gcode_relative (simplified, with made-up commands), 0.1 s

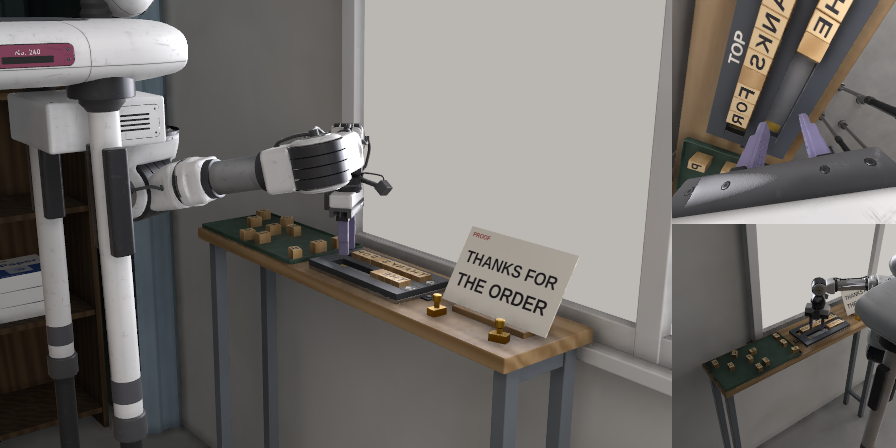R 658 -57 64, 0 0 -100, -78 -62 0, 42. Base. Camera -407 -1441 564, 58 77 -25, 80 -60 0

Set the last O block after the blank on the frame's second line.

G91 G1 X-2.0 Y18.3 Z0.0 A-0.1 B0.0 C7.4 S41.7
